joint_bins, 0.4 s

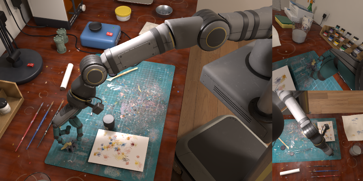R joints -72 74 11 31 7 40 1, 166 665 29, -31 5 -95, 29 96 -5, 18, tips 13 18 104, 13 61 105, 6 36 63. Torso joints 444. Camera -256 713 699, 54 -34 -77, -53 -85 0

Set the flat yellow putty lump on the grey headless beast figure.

126 137 127 112 128 133 135 27 128 131 128 128 125 128 128 128 128 128
